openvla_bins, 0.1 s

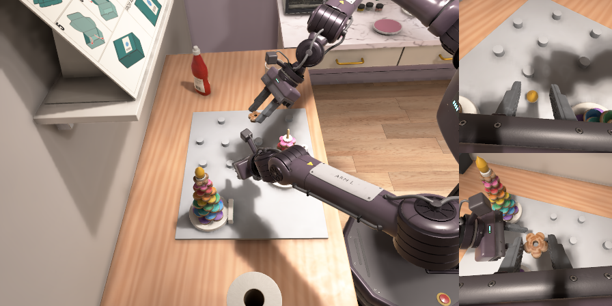R 76 -110 886, -61 67 42, -36 -70 61, 36. L 42 27 963, -28 -2 96, 88 -41 25, 42. Camera 856, -7 -63 -77

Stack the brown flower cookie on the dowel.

144 133 121 127 122 121 73 126 129 130 128 129 128 98
